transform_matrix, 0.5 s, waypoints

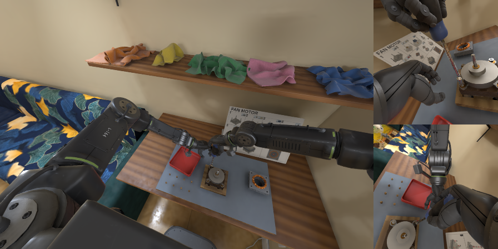R 473 9 244, -12 -2 -99, 45 89 -8, 19, tips 12 23 104, 20 52 105, 5 57 105, -8 36 46, -18 35 43. L 517 45 126, -7 -32 -94, -59 78 -22, 26, tips 12 -20 104, 20 -59 106, 5 -58 105, -8 -34 55, -18 -33 50. Base. Camera 130 27 753, 66 23 -71, 33 -94 0
right matrix: -0.884 0.451 -0.125 0.473 0.457 0.889 -0.023 0.009 0.101 -0.077 -0.992 0.244; gripper: 0.019; thumb: 0.012 0.023 0.104; index: 0.020 0.052 0.105; middle: 0.005 0.057 0.105; ring: -0.008 0.036 0.046; little: -0.018 0.035 0.043
left matrix: -0.804 -0.591 -0.067 0.517 -0.542 0.775 -0.323 0.045 0.243 -0.223 -0.944 0.126; gripper: 0.026; thumb: 0.012 -0.020 0.104; index: 0.020 -0.059 0.106; middle: 0.005 -0.058 0.105; ring: -0.008 -0.034 0.055; little: -0.018 -0.033 0.050
base: 0.000 0.000 0.000

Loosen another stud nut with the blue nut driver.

right matrix: -0.761 -0.647 -0.044 0.473 -0.639 0.760 -0.120 0.005 0.111 -0.063 -0.992 0.242; gripper: 0.005; thumb: 0.012 0.031 0.102; middle: 0.005 0.050 0.103; ring: -0.009 0.035 0.047
left matrix: -0.804 -0.591 -0.069 0.518 -0.542 0.775 -0.323 0.045 0.244 -0.223 -0.944 0.126; index: 0.020 -0.059 0.105; middle: 0.005 -0.059 0.105; ring: -0.008 -0.034 0.056; little: -0.018 -0.033 0.049
